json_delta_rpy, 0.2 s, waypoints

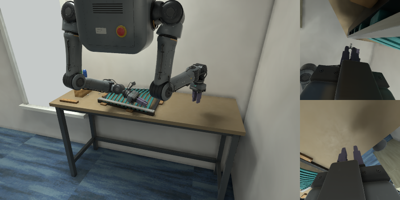R 301 -391 113, 0 0 -100, -61 -79 0, 23. L 224 -63 79, -5 -92 -39, 100 -5 0, 10. Base. Camera -865 -394 641, 87 24 -42, 27 -96 0

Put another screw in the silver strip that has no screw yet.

{"right": {"position": {"x": 0.0, "y": -1.5, "z": -0.2}, "rotation": {"roll": -0.4, "pitch": -0.3, "yaw": -0.3}}, "left": {"position": {"x": -2.2, "y": -42.1, "z": -13.3}, "rotation": {"roll": 0.1, "pitch": -0.1, "yaw": 0.1}, "grip": 0.00}, "base": {"forward": -0.1, "left": 0.0, "turn_left": 0.0}}
